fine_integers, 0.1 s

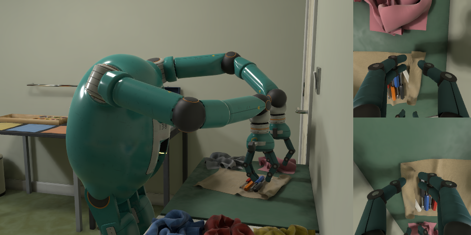R 502 -108 887, 6 -2 -100, -97 24 -6, 25, tips 0 -22 146, 12 20 147, -12 20 147. L 553 91 885, 8 -1 -100, 97 -24 8, 22, tips 0 20 146, 12 -19 147, -12 -19 147. Base. Camera 572 -1354 1299, -27 95 -17, 96 27 -1
50150,-10784,88715,-19087,24457,-801,2487,0,-2163,14616,1152,2038,14700,-1152,2031,14704,55257,9074,88514,24331,18957,888,2238,0,2037,14567,1152,-1911,14684,-1152,-1911,14696,0,0,0

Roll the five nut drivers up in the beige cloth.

50314,-10899,88214,-19210,24611,-528,2658,0,-2263,14516,1152,2038,14694,-1151,2031,14698,55420,8959,88012,24477,19072,596,2410,0,2052,14560,1151,-1912,14678,-1152,-1912,14691,-14,-8,-1
